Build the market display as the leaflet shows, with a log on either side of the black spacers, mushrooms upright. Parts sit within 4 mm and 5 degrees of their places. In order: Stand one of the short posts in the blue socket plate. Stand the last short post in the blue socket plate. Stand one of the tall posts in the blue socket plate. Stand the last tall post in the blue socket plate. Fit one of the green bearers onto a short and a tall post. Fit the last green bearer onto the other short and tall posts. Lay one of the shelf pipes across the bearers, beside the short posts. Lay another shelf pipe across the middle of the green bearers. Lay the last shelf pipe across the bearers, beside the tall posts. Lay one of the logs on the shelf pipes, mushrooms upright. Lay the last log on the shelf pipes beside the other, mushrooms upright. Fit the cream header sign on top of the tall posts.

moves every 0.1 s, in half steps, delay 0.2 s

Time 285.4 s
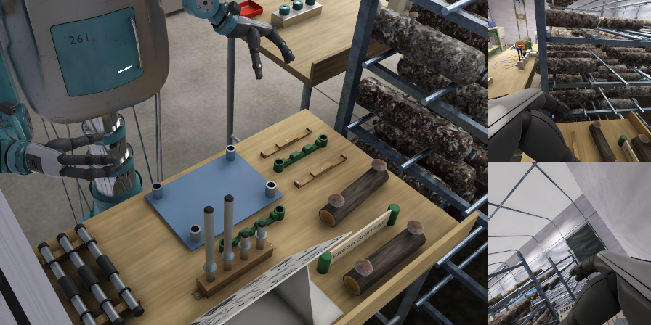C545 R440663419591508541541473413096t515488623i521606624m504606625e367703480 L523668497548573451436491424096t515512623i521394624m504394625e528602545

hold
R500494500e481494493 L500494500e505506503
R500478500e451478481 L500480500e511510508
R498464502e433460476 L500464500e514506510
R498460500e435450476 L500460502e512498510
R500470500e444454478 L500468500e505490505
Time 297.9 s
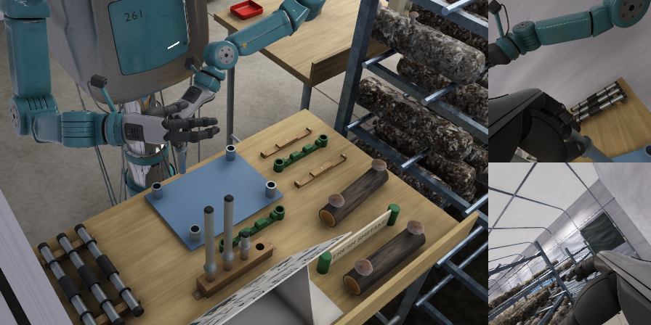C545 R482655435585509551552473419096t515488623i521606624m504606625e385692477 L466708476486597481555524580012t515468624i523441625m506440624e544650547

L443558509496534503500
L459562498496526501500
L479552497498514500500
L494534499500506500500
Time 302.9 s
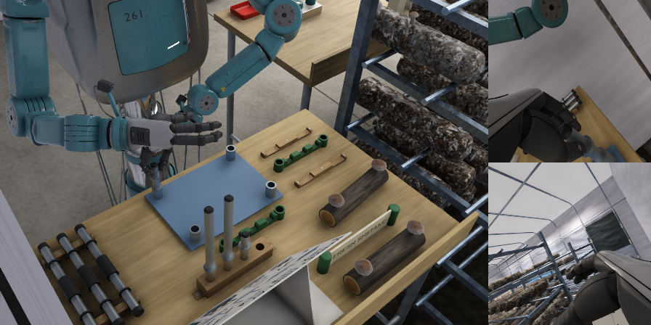C545 R485661435581525553558467426083t515496624i524591625m506596625e385690474 L450737480483597486576522560015t516469624i525440625m506439625e529661536

R528558500454486531500t500503498i500489500m501488500 L503482504t500505500i500492500m500494500
R528560500454488531500t500507499i500495500m500489500 L507462505t499509500i500489500m500490500e520470497
R528560500454488531500t500510500i500497500m500495500 L513442506500498502500t499507500e530458499
R529560502454488531500t500511500m500496500 L517428507499496506500e536460511
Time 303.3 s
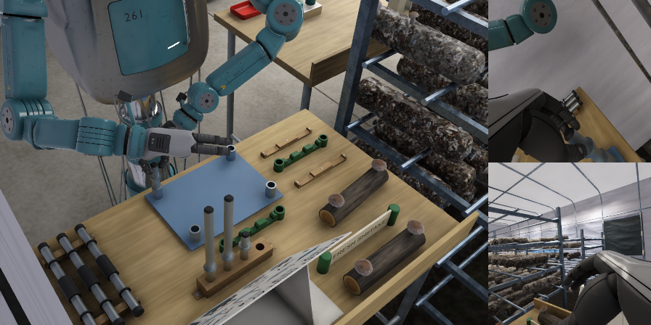C545 R490675435567558546573460445059t515505625i524577625m507581625e386686465 L450735481482597486576523561024t516473624i524435625m506434625e530660536

R531560501454486529500t500506500i500495500m500496499 L527424502495490517500e545482544
R531562503456486529500t500500499i500499500m500498500 L538426494489482532500
R531562503454488531500t500503500i500501500 L552434494484472539500
R529562504454488531500t500510499i499497499m500496499 L564438496484464537500
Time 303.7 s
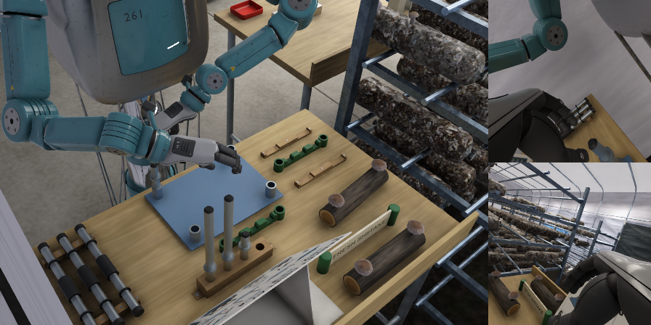C545 R495689434547583528586462466043t515516624i524573625m507575625e391682460 L454720481475595482571531564036t515479624i524428625m506428625e538653540

R529562506454486529500t500502500i500501500m500501500 L578444504485458531500
R529564506454486529500t500499500 L589450510486454525500
R529566504454488531500m500502501 L596458517490454516500
R531566505456488529500 L599466523493456509500
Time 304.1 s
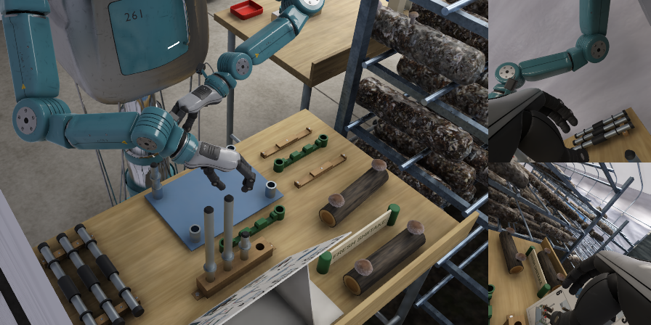C545 R501703434526597501596475486039t515520624i524573625m507574625e398679458 L468706480460584463542553574036t515479624i524428625m506428625e544663565

R529564504458488527500 L599472525497460505500
R525562502462488526500 L599478525498462500500
R515550496474492518500 L597478527499464496500
R507540493487496508500 L597480527501464494500
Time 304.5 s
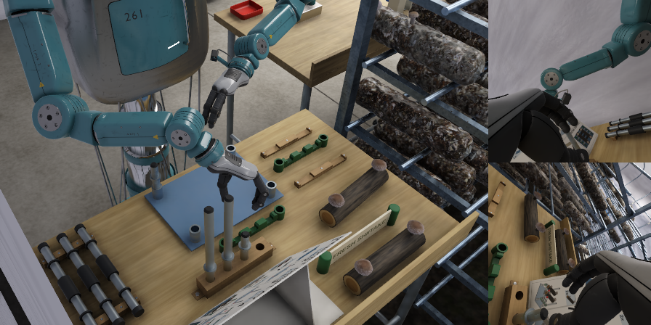C545 R507719433504595468600496501042t515518624i524575625m507575626e410678460 L492698485471580447512558581036t515479624i524428625m506428625e541668594

R501522494 L595478528503466491500
L593478528504468487500e503470546
L589478529505470483500
L583478526507472483500
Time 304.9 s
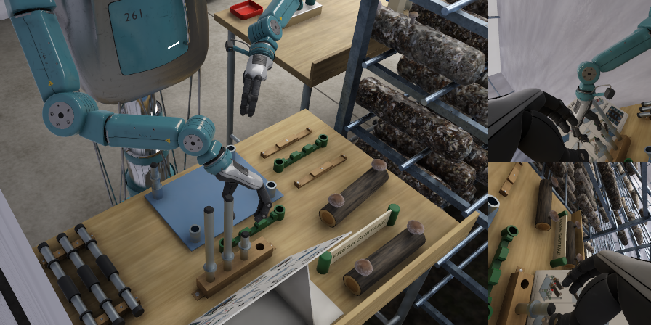C545 R507724432501593462600500503042t515518624i524575625m507575626e413678461 L510694490487582444497556583036t515479624i524428625m506428625e540665605

L562482519506480487500
L540488512504486489500
L519496507
L507498503502498498500
